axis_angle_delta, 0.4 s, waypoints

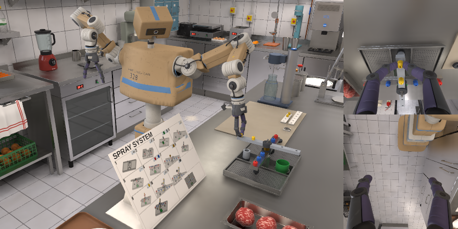R 288 -191 289, 0 0 -100, 0 100 0, 126, tips 0 -74 146, 0 74 147. L 159 640 140, 2 20 -98, -100 2 -2, 8, tips 0 12 145, 0 -13 146. Base. Camera 1372 1067 774, -76 -51 -40, -56 83 1

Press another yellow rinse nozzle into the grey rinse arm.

right position: 0.0 -0.1 0.0; rotation: 0.76 0.65 -0.03 0.1
left position: 0.0 0.0 0.3; rotation: -1.00 0.05 0.00 2.9; gripper: 0.0; thumb: 0.0 -2.5 -1.4; index: 0.0 3.8 -2.4
base: 0.0 0.0 0.0
